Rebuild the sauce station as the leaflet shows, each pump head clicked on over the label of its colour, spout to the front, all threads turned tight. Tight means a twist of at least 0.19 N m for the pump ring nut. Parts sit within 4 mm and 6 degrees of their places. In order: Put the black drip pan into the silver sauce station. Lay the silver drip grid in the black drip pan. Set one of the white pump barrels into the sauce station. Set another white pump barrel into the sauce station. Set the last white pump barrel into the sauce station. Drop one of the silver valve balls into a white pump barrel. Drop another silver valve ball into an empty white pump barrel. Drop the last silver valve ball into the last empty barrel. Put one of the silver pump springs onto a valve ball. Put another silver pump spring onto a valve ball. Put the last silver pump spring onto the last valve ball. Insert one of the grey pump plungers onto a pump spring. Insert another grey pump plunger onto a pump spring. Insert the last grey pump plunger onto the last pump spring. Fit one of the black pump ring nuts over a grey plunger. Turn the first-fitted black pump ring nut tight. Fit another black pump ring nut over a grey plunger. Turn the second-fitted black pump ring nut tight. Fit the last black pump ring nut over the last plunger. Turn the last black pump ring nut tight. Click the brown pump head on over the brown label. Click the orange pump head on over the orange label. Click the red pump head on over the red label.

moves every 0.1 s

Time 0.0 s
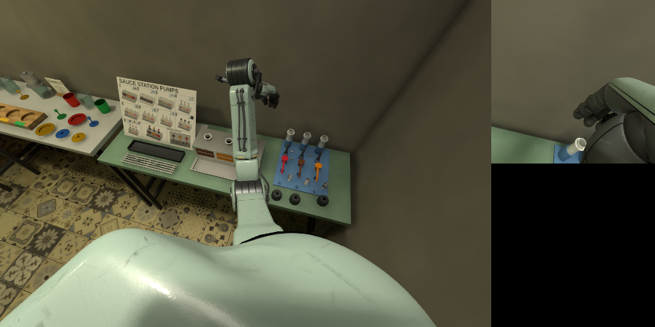C556 R512636403500600500560500580115t519487648i527625649m505626650r484626645e502636312 E537556

hold
B499500504
B497500513
B494500526
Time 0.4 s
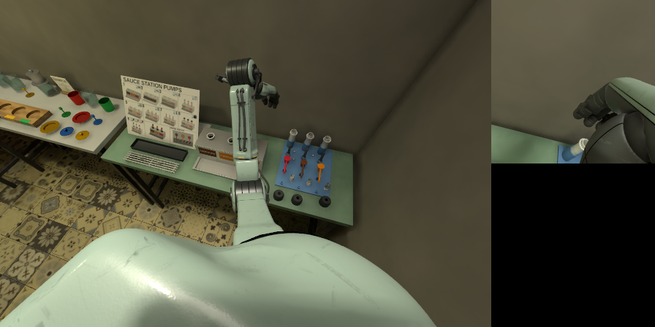C556 R512637403500600500560500580115t519487648i527625649m505626650r484626645e503636312 E537556

R498499499 B491500538
R497499499 B489500548
B488499554
R499500500 B487499558
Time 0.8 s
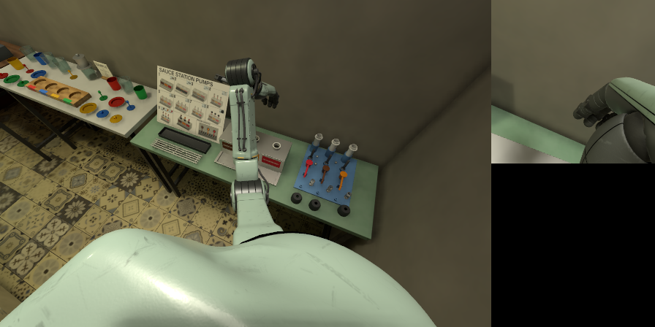C556 R512636403500600500560500580115t519487648i527625649m505626650r484626645e505636312 E537556

B487499557
B488499553
B489499547
B491500539
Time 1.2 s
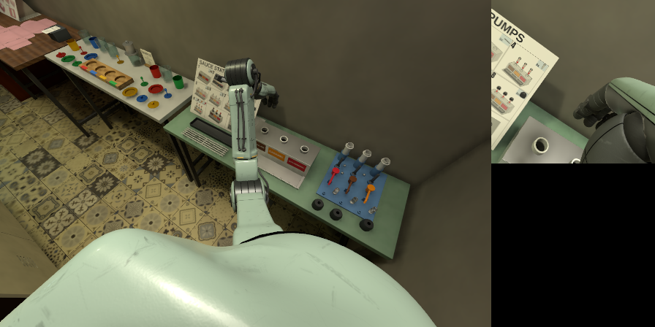C556 R512636403500600500560500580115t519487648i527625649m505626650r484626645e504636313 E537556

R502500500 B493500527
B496500514
R503500500 B501500508
B507500513
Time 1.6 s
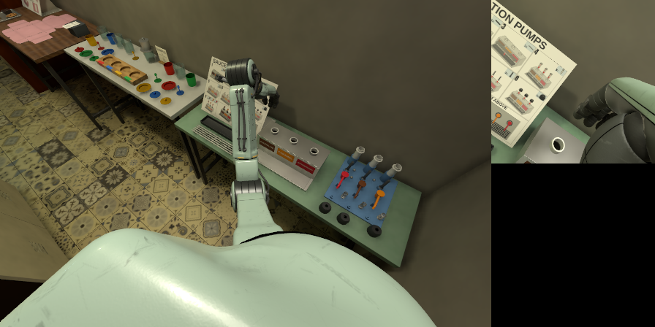C556 R513636403500600500561500580115t519487648i527625649m505626650r484626645e503636312 E537556

B513500526
R499501502 B519501538
R498501501 B525501548
R498501501 B528501553
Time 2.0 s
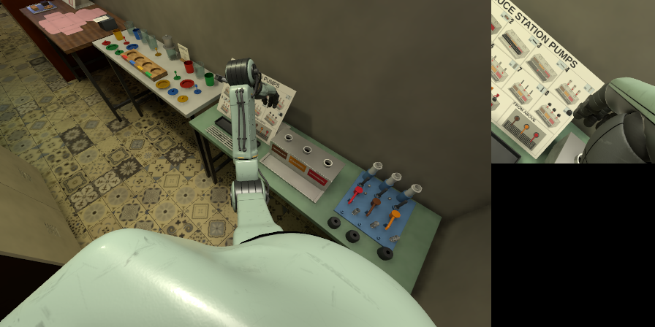C556 R512636403500600500560500580115t519487648i527625649m505626650r484626645e503636311 E537556

B528501556
B527501554
R499499499 B524501548
B519501539
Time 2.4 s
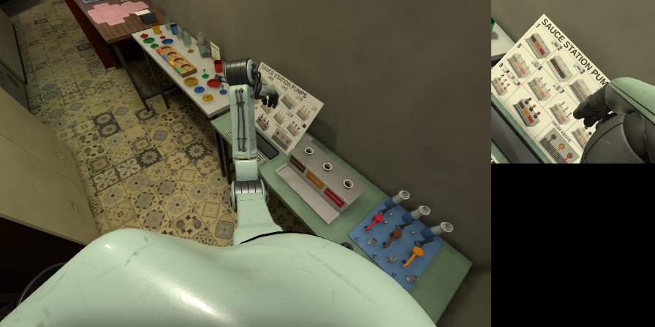C556 R512637403500600500560500580115t519487648i527625649m505626650r484626645e503636311 E537556

R500499499 B514500527
R501499499 B507500513
R502499499
R501499498
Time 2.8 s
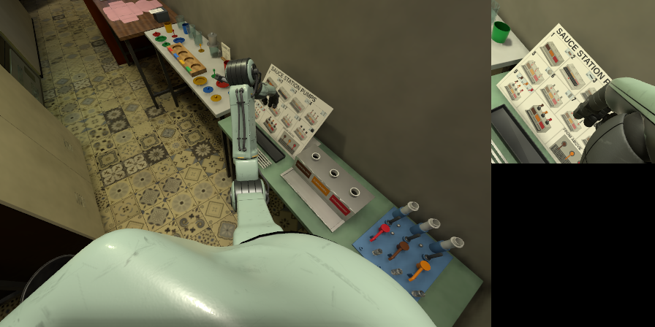C556 R512636403500600500560500580115t519487648i527625649m505626650r484626645e502636312 E537556

hold
hold
hold
hold
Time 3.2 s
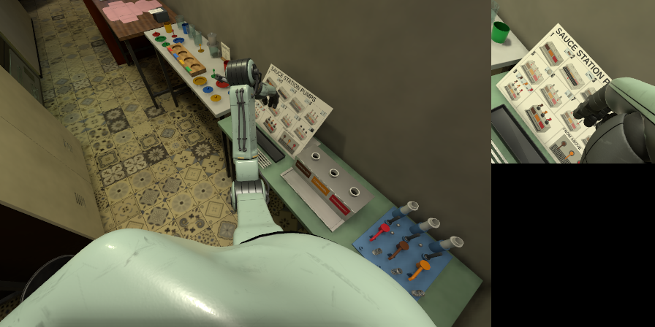C556 R512637403500600500560500580115t519487648i527625649m505626650r484626645e502636312 E537556

hold
hold
E489500
E463500
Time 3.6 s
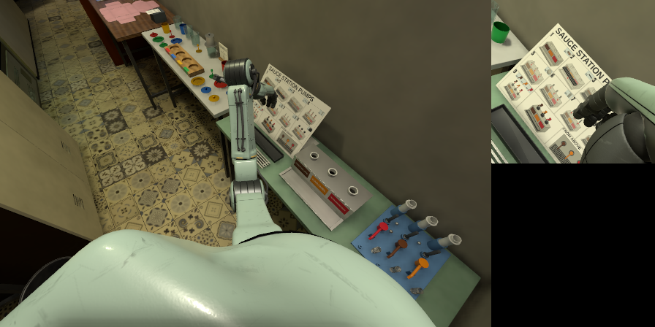C556 R508636403500600500558500581115t519487648i527625649m505626650r484626645e500636312 E536556

E429500
E399500
E381500
E379500
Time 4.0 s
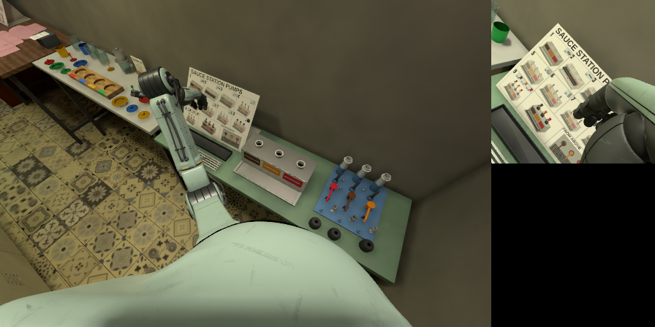C556 R447636395500600500526500597115t519487648i527625649m505626650r484626645e472636307 E515556

E394500
E424500
hold
hold
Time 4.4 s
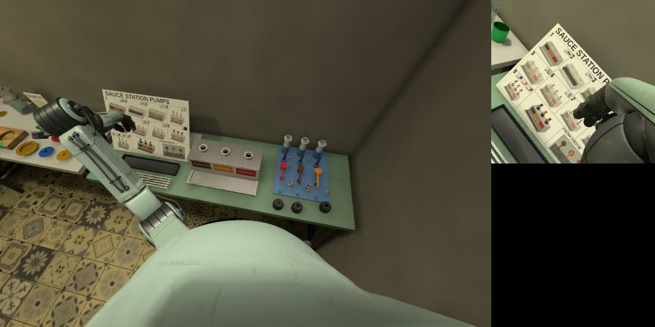C556 R388636362500600500487500599115t519487648i527625649m505626650r484626645e445636290 E493556

hold
hold
hold
hold
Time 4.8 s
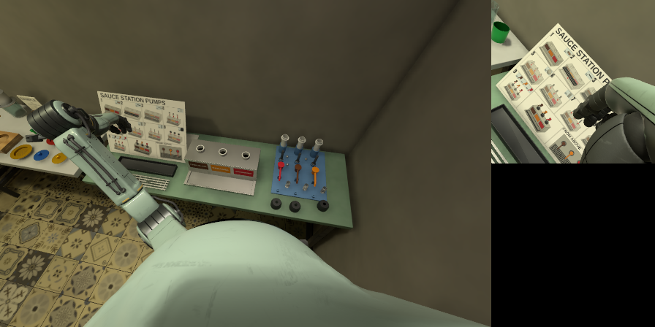C556 R387636361500600500486500599115t519487648i527625649m505626650r484626645e444636290 E492556

hold
hold
Ri501500500r500492501
Ri502500500m501500500r500462497
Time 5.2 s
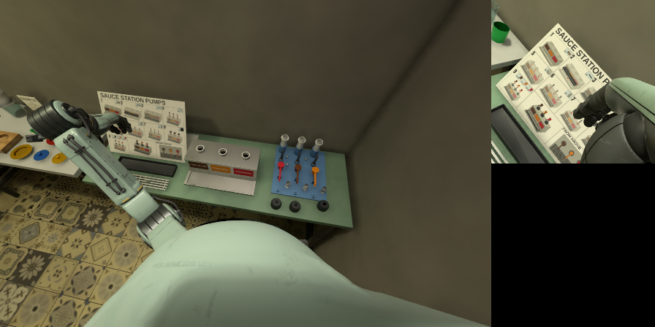C556 R387636361500600500486500599115t519487648i528625649m505626650r484621646e444636290 E492556

Ri503500500m502500500r502428468
Rm503500500r502436444
Rr504465441
Rr502492464
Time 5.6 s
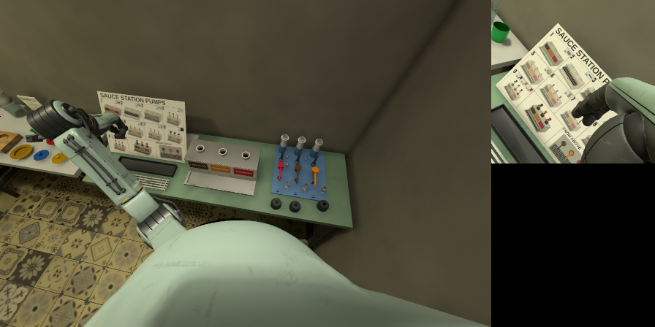C556 R387636361500600500486500599115t519487647i530625649m508626650r486549588e444636290 E492556

hold
hold
R499509503501501500500t500503501i500494501m500497500
R497519506501503500500t500506501i500491501m500493500
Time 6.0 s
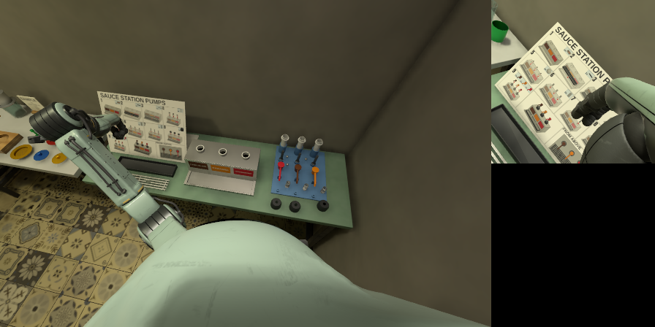C556 R387639362500600501487499599115t520488648i530621650m508624650r487548580e445637289 E492556

R494530509502505500500t500509501i500489500m500490500
R492538511503506500500t500511500i500490500m500489500
R492543512504507500500t500511500i500490500m500489500
R492544513504507501500t500511500i500490500m500489500
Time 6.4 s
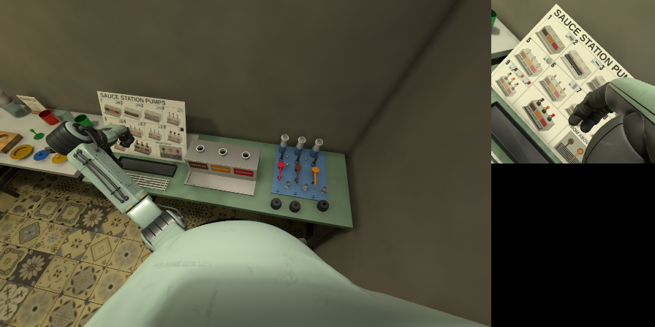C556 R384653366501600504496496600091t520500649i530609650m508612650r487548580e447640286 E492556

R492544513504507501500t500510500i500489500m500489500
R491544513504507500500t500511500i501489500m500489500
R491545513504507500500t500511500i501489500m500489500
R491544513504507501500t500511500i500489500m500489500
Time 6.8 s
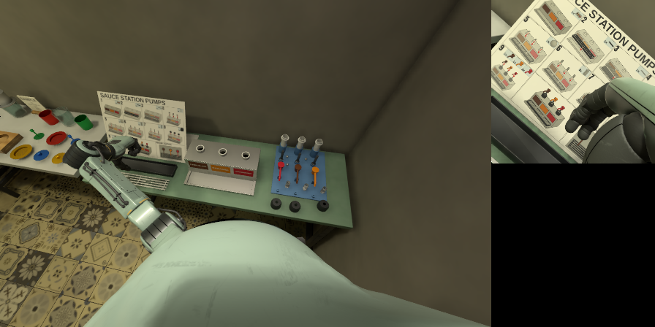C556 R380676373502600509508491599061t520515649i531594650m508597650r487548580e446640285 E492556

R492541512504507501500t500510500i500489500m500489500
R493537511504506501500t500509500i500489500m500489500
R495528509503505500500t500509500i500489500m500489500
R496517506503503500500t500510500i500489500m500489500
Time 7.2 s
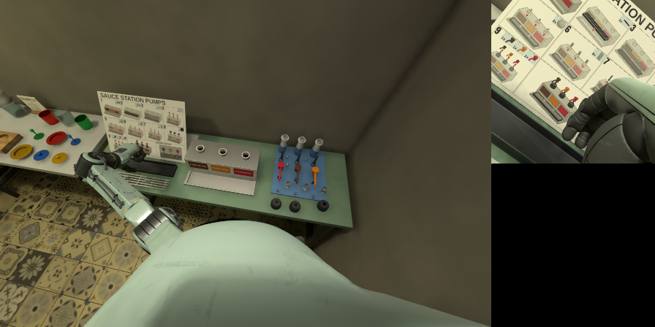C556 R377690378503599513516487598036t520526649i531580650m508583650r487548580e443637287 E492556

R498508502502501501500t500510500i500494500m500489500
R500502500t500511500i500494500m500495500
Rt500503500i500499500
Rt500506499i499494499m500496499r500500499
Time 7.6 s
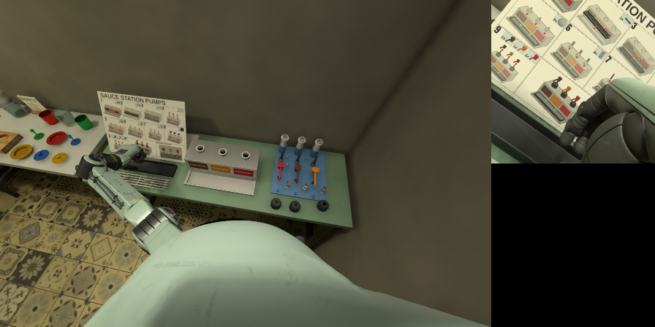C556 R376691378502599514517486598019t520536649i531574650m508575650r487548580e442637287 E492556

R500502500t500501500i500499500m500498500
R500509501t500501500i500499500m500499500
R501516502500501500500t500509498i500497499m500497499r500500498
R501520502t500501500i500501500m500499500r500500501
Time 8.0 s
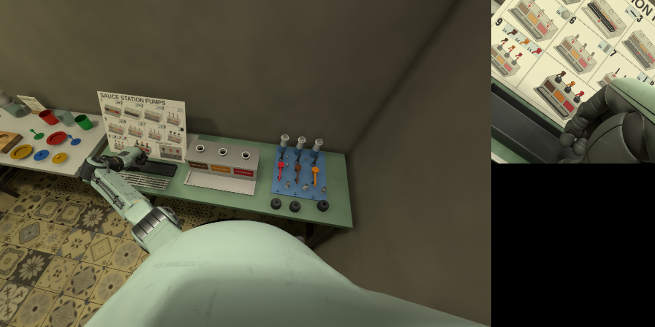C556 R377696379502599514518486597011t520541648i531570649m508572649r487548578e442636287 E492556

R500522501t500502500i500499500r500500501
R501521501t500497501i500503501m500501501
R501516501500501500500i500501500
R500508501
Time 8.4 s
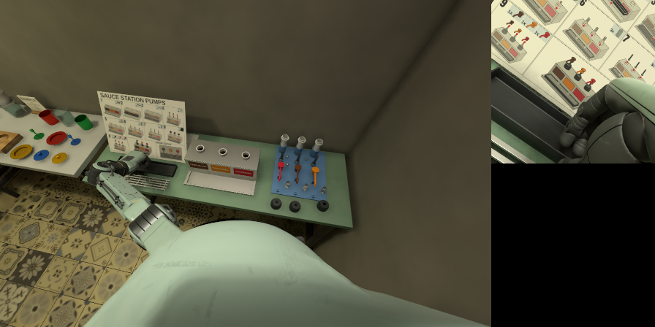C556 R377704379503599514519486597013t520540649i531572650m508572650r487548580e440634289 E492556

R500502500500500500500
hold
Rt500501500i500499500m500498500
Rt500505500i500496500m500494500
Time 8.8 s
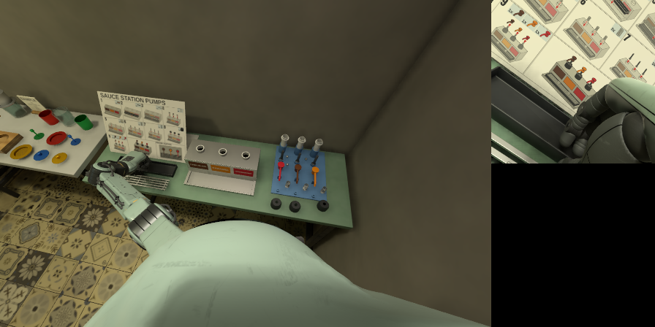C556 R377705379503599514518486597013t520540649i531572650m508571650r487548580e440634289 E492556

hold
Rt500505500i500495500m500494500
Rt500498500i500495500m500494500
Ri500495500
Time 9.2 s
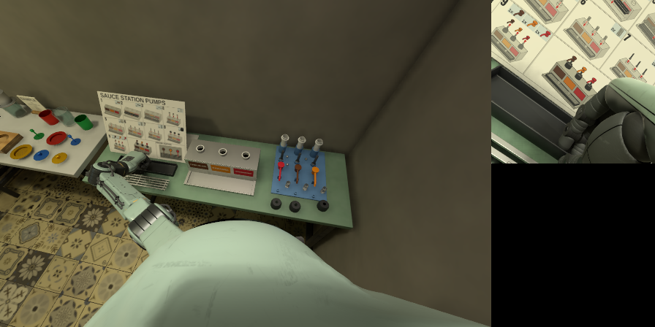C556 R377705379503599514518486597003t520543649i531566650m508564651r487548580e440634289 E492556

Ri500495500m500499499
Rt501512497i499497498m499496497r500500499
Rt502523492i498493496m499491494r500500496
Rt503530488i497490494m499487493
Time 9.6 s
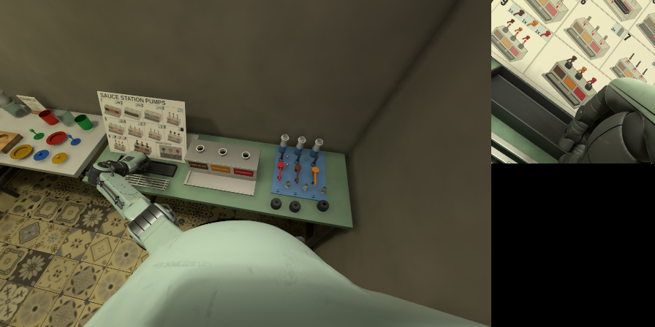C556 R377705379503599514518486597000t520546648i530563649m508563649r487548577e440634289 E492556

Rt503527489i497488495r500500496
R500497500t503525490r500500497
R499489498r500500497
R500480496t502525490r500500497
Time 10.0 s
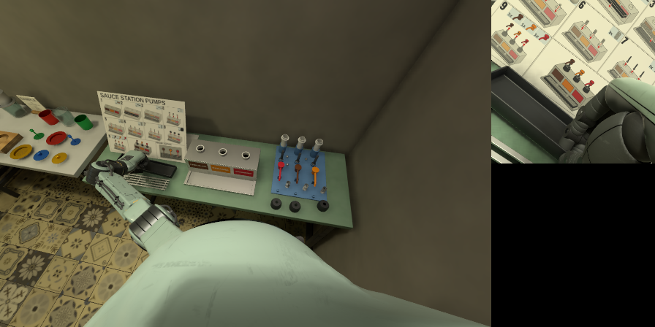C556 R377702378503599514518486597000t520547648i530564649m509562649r487548573e441634288 E492556

R502475492i498487494r500501497
R505475487501500500500r500501497
R511482479503500499500
R518491473505500498500m497487493r500501497
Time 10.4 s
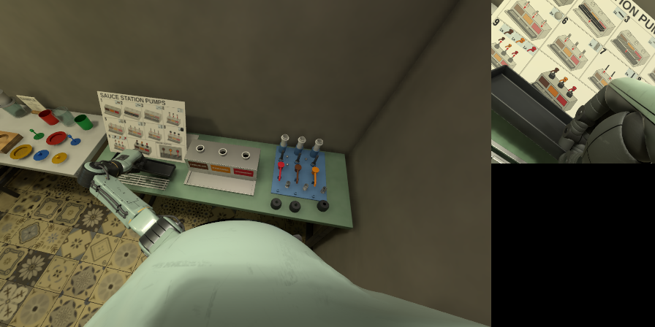C556 R380692371503599517518483597000t520547648i530564649m509562649r487549570e446641282 E492556

R527496473505500499500
R539498480
R549501486501500499500i497488495r499502499
R552502490500500499500
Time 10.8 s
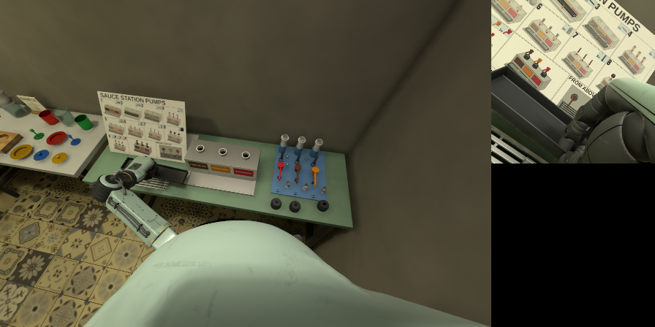C556 R398692363503598521517479596000t519547648i530564649m505562649r486551568e461654271 E492556

R553502491
R552501491
R552501491
R552501491
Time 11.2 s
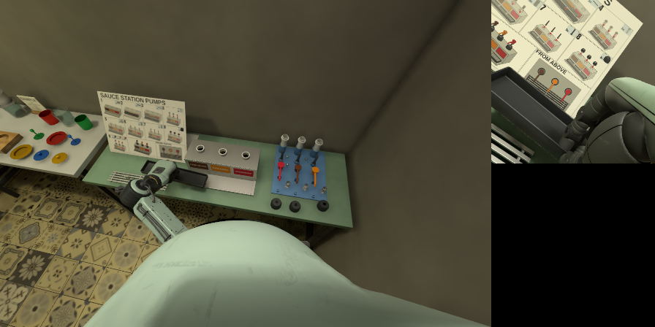C556 R418692360503598520517480596000t519547648i529564649m505562649r486552567e478661262 E492556

R552502491
R551502490
R550502491
R546503492
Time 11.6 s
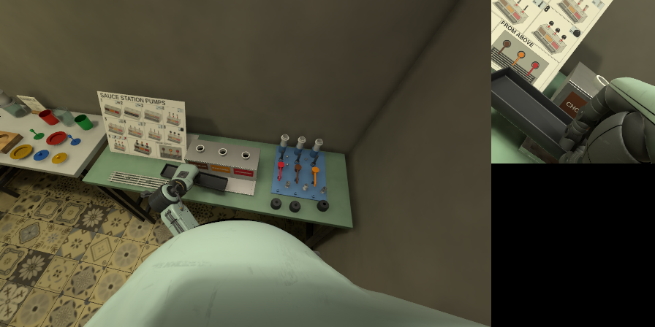C556 R443693355503598520517480596000t519547648i529564649m505562649r486552567e492665251 E492556

R542505494
R537505495t502525490
R534505495
R534506495
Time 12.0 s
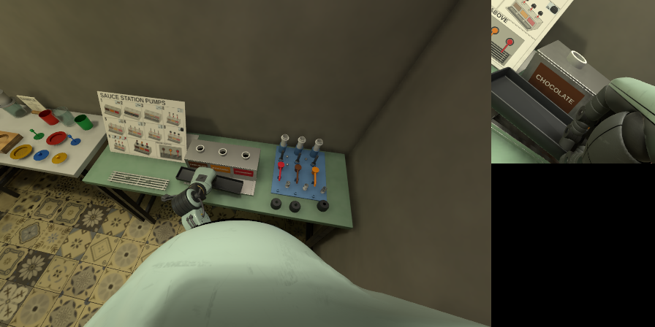C556 R458695353503598520517480596000t519547648i529564649m505562649r486552567e500665241 E492556

R531506495
R524505497
R516503498
R507501499
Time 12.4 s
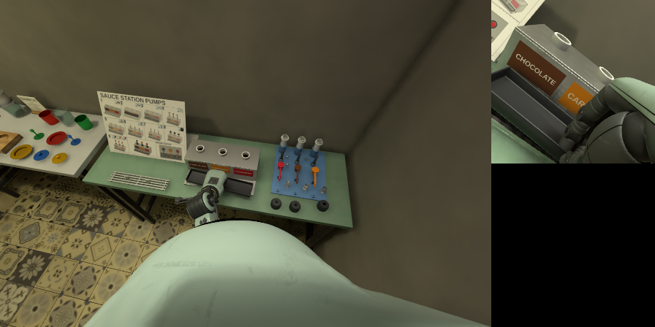C556 R469697351503598520517480596000t519547648i529564649m505562649r486552567e503665234 E492556

Rt501524489i498487494m501487492
hold
hold
R501501504500498499500
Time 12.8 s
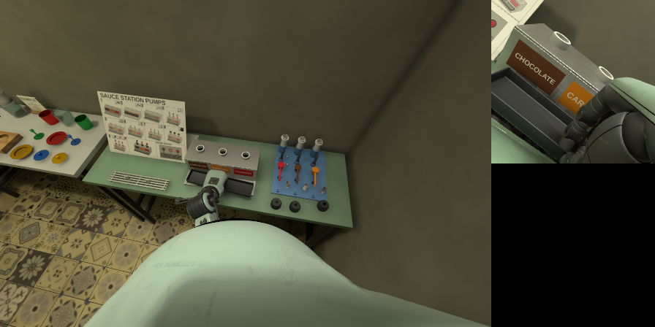C556 R469697351504598520517479596000t519546648i529563649m504561648r486552567e503665234 E492556

R502502508500496498500
R502503510499495497500
R501503509499495497500
R500505506
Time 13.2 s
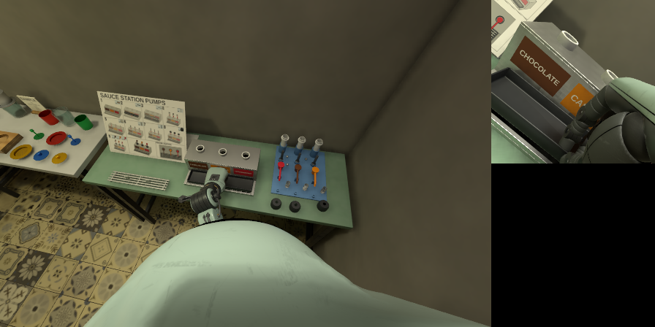C556 R470699355506598519509480598000t519546648i529563649m504561648r486552567e502665236 E492556

R500506504500499499500
R498506502
R497504501t500525490m503487493
R498502500501500501500
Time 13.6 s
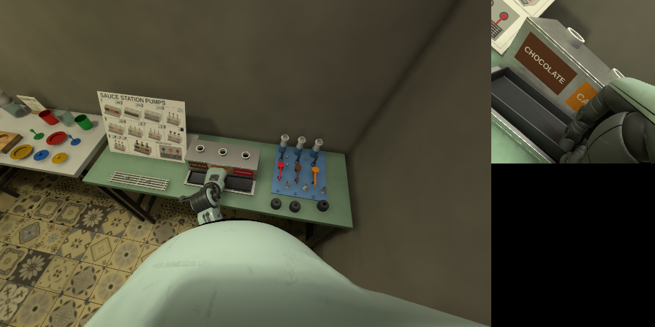C556 R469701356506598519509480598000t519546648i529563649m509562649r486552567e501665237 E492556

R499502500501500502500
R500502499500500502500m496490495
R500501499500500502500
hold
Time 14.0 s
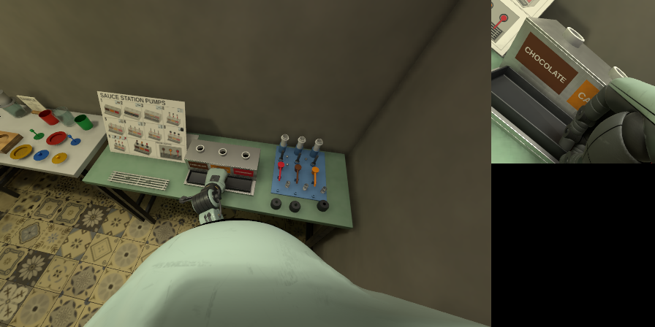C556 R469702356504598519510480598000t519547648i530564649m508562649r486552567e501665237 E492556

Ri498488495m498488493
hold
hold
R501500500t500513496i499494498m500493497
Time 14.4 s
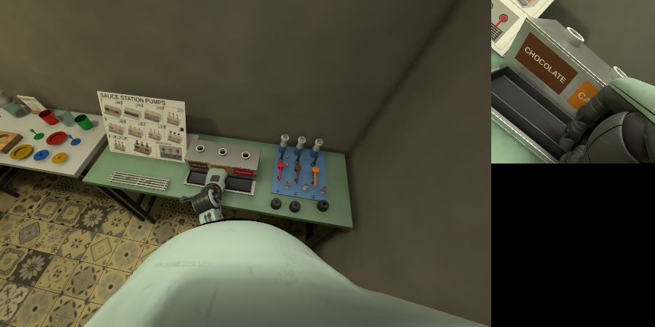C556 R469702356504598520510480598000t519547648i530564649m507562649r486552567e501665236 E492556

Rt501500500i499500500m501500500
R500500500t500499500i500501500m500501500
hold
Rt499500499i500501499m499501499
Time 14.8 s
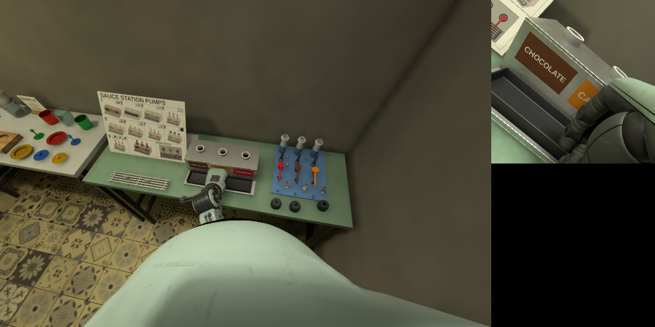C556 R469702356504598520510480598002t519544648i530566649m508564650r486552567e501665236 E492556

Rt500500499
Rt500496500i500504500m500504500
Rt500496500i500504500
Ri500503500
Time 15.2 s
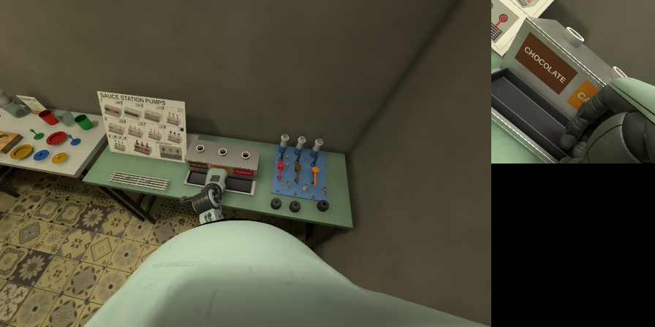C556 R469702356504598520510480598008t519541648i530569649m507567649r486552567e501665236 E492556

Rt500499500i500502500m500504500r500498505
R500496499i501502501m501504500r500499506
R500490497t500500501r500499506
R499483496r500499506
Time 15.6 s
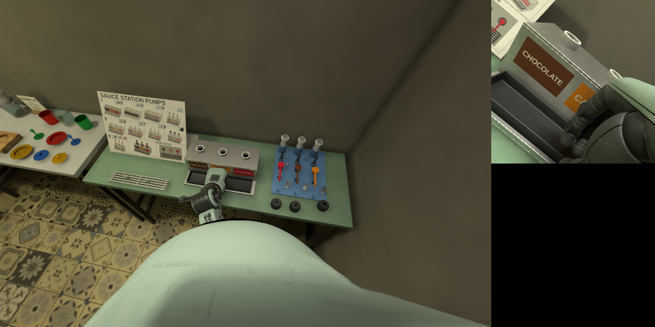C556 R469699355504598520510480598012t519540648i530572650m508572650r486550574e502665236 E492556

R499479495r501499505
R499480495r501498505
R499485496
R499491497
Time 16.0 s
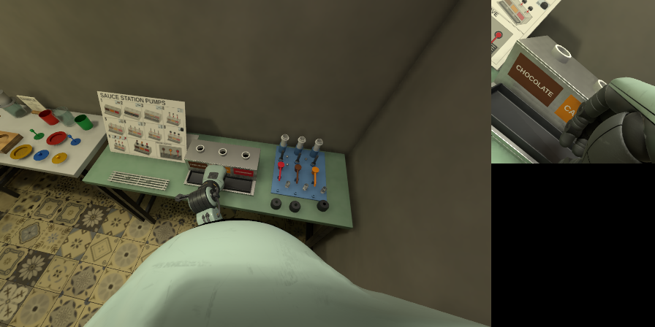C556 R468692353503598520510480597013t519540649i531572650m508572650r487548579e502665236 E492556

R499496499
R500499500
hold
hold
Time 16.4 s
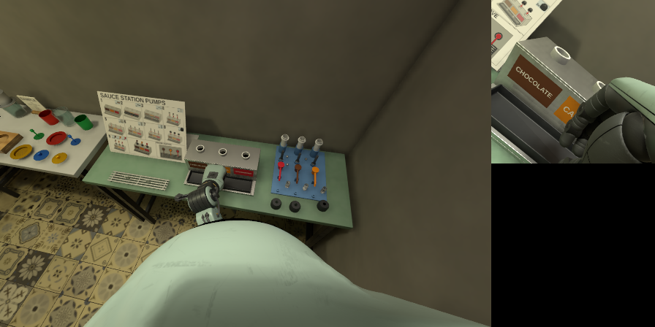C556 R468691353504598520510480598013t519540649i531572650m508572650r487548579e502665236 E492556

R490498500500495500500
R479496500499489500500
R468494500499483501500
R459493500499479501500
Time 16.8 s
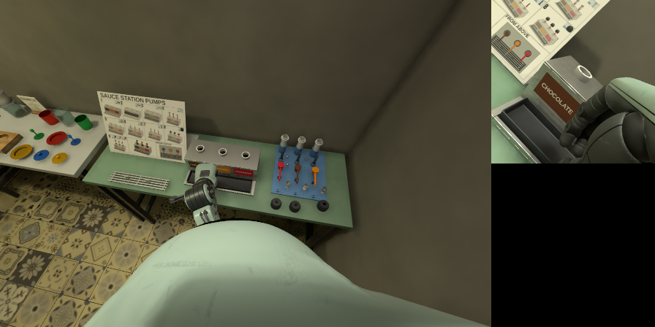C556 R460690353500598519494481598012t519540649i531572650m508572650r487548579e501665239 E492556

R454493500499476501500
R452494501498475501500t500499500i500502500m500502500
R452496503498475500500t500495500i500505500m500505500
R451497505499476498500t500492500i500509500m500508500
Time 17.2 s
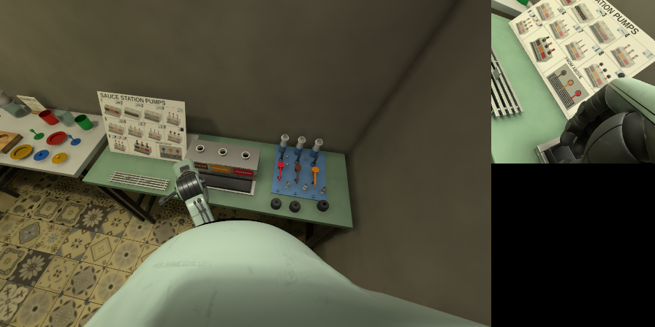C556 R436687354494599516455484588018t519538649i531575650m508575650r487548579e496665248 E492556

R450499506499476497500t501489500i500510500m500510500
R450499507499476496500t501489500i500511500m500511500
R451500507500476496500t500488500i500511500m500511500
R451502508500477496500t500489500i500511500m500511500
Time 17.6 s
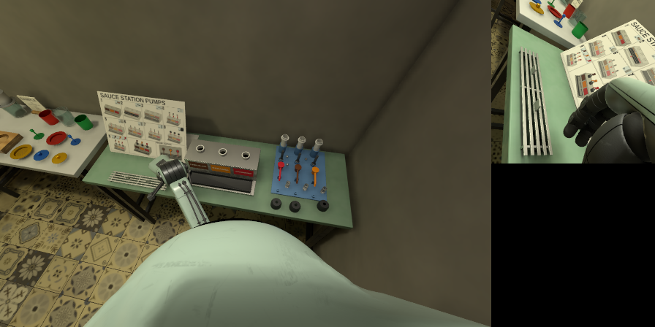C556 R417687356496599514429488569042t520526649i531587650m508587650r487548579e487663262 E492556

R451502509499477496500t500488500i500511500m500511500
R451502509499477496500t500488500i500511500m500511500
R450502510500477496500t500488500i500511500m500511500
R451502509500477496500t500489500i500511500m500511500
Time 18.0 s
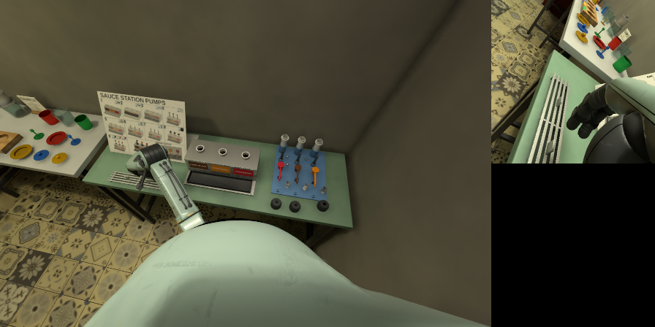C556 R392688361500599512407495537074t519510649i531603650m508602650r487548579e473656278 E492556

R454502508500478496500t500489500i500511500m500512500
R458502507500480496500t500489500i500511500m500512500
R468501506500485498500t500488500i500510500m500511500
R480501504500490499500t500489499i500509500m500511500
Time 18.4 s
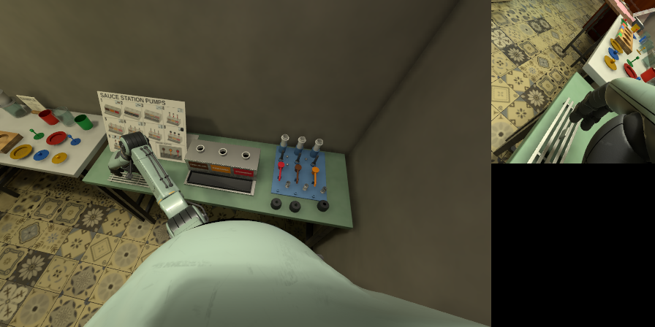C556 R378689364502599512401501513099t519497649i531615650m509615650r487548580e460644292 E492556

R491501502500495500500t500490498i500507500m500510500
hold
R500499500i500504499
Ri500503499
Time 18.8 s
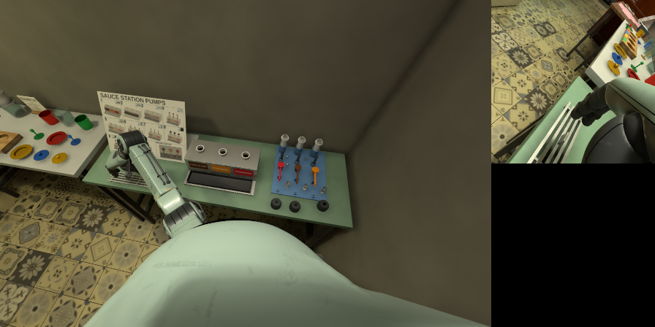C556 R375689364502599512400501508115t519488647i531622650m509625650r487548580e458642294 E492556

hold
hold
Rt500498500i500503499m500501500
Rt501490497i499512495m499507497r499501509
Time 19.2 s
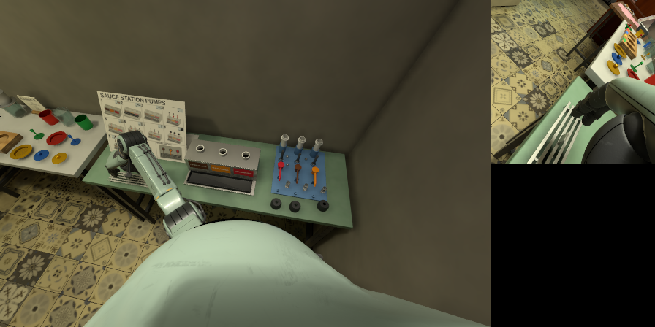C556 R375689364502599512400501508115t519487647i531625649m509625650r487548580e458642294 E492556

Rt499481490i497518489m498518489r497516537
Rt500475484i497524482m497527482r495563554
Rt502478482i497520482m497524481r497592538
Rt500488488i499512488m498513487r498591505
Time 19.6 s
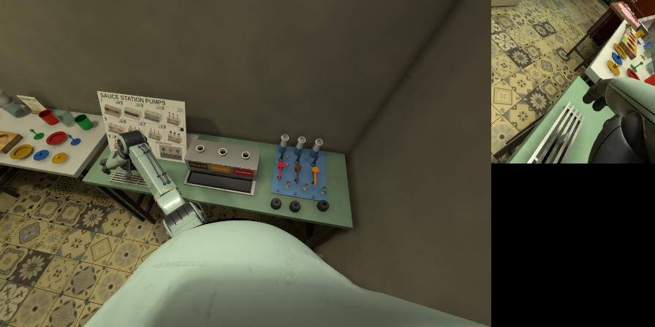C556 R375689364502599512400501508115t520458630i527652630m505653631r482621636e458642294 E492556

Rt500496495i500506494m499505494r502553487
Rt499499498i500502498m500501498
Ri500499501m500500501r501503498
R500506500t500504501i500495504m500496504r500496505
